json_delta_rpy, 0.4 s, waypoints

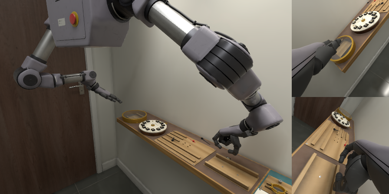R 267 -501 58, 1 4 -100, 39 92 4, 13, tips 15 27 108, 23 67 110, 5 43 74, -11 41 66, -27 37 59. L 241 239 108, 0 0 -100, -82 57 0, 29, tips 56 -104 75, 30 -143 96, 5 -153 102, -20 -145 97, -44 -123 85. Base. Camera -408 -593 466, 76 58 -28, 61 -80 0

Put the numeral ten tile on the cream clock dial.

{"right": {"position": {"x": 40.6, "y": -11.7, "z": -46.3}, "rotation": {"roll": -0.4, "pitch": 0.0, "yaw": 0.3}, "thumb": {"thumb_x": 0.2, "thumb_y": 0.1, "thumb_z": 0.0}, "index": {"index_x": 0.3, "index_y": 0.1, "index_z": 0.0}, "middle": {"middle_x": 0.0, "middle_y": -0.1, "middle_z": 0.0}, "ring": {"ring_x": -0.1, "ring_y": -0.1, "ring_z": -0.5}, "little": {"little_x": -0.2, "little_y": -0.1, "little_z": 0.1}}, "left": {"position": {"x": 0.5, "y": 0.0, "z": 0.1}, "rotation": {"roll": -0.1, "pitch": 0.0, "yaw": 0.0}, "grip": 0.30, "thumb": {"thumb_x": -0.1, "thumb_y": -0.1, "thumb_z": 0.0}, "index": {"index_x": -0.2, "index_y": 0.1, "index_z": 0.1}, "middle": {"middle_x": 0.0, "middle_y": 0.5, "middle_z": 0.5}, "ring": {"ring_x": 0.0, "ring_y": 0.1, "ring_z": 0.1}, "little": {"little_x": 0.2, "little_y": -0.3, "little_z": 0.2}}, "base": {"forward": 0.0, "left": 0.3, "turn_left": 0.0}}
